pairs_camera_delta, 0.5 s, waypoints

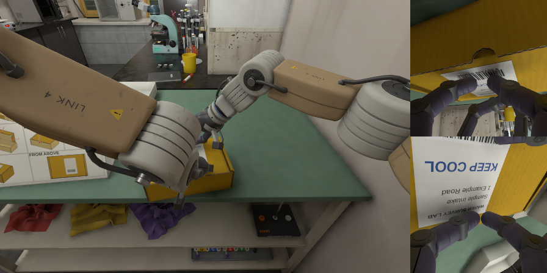R -59 21 570, -59 50 63, -78 -17 -60, 0, tips 0 -7 145, 0 10 146. L -28 80 507, 9 16 98, -99 -10 11, 10, tips 0 17 143, 0 -9 142. Base. Head -3 38. Camera 463, 0 -78 -62

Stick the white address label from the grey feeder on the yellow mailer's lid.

R: position x=+37 y=-1 z=+7 rotation rx=-0.3 ry=+0.2 rz=-0.1 grip=+11 thumb thumb_x=+0 thumb_y=-12 thumb_z=+4 index index_x=+0 index_y=+1 index_z=+0 | L: position x=+3 y=+4 z=+1 rotation rx=-0.6 ry=+0.4 rz=-0.3 grip=+31 thumb thumb_x=+0 thumb_y=+15 thumb_z=+5 index index_x=+0 index_y=-17 index_z=+6 | base forward=+0 left=+0 turn_left=+0.0 | head pan=+0.2 tilt=+0.0
